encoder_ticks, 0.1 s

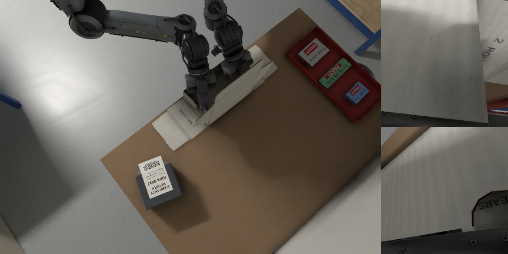R joints 17 -1 -55 72 64 -58 19, 532 -71 35, 60 -29 -74, 45 90 1, 2. L joints 9 6 -34 83 22 -56 16, 557 100 21, 60 2 -80, -1 100 1, 7. Torso joints 569. Base. Camera 730 -296 939, -18 15 -97, 63 78 0
2238,2033,1419,2867,2782,1387,2266,2,2146,2113,1656,2996,2293,1414,2226,7,569,0,0,2048

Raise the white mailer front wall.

2233,2035,1414,2871,2791,1387,2264,17,2133,2124,1638,2990,2303,1448,2225,0,569,0,0,2048
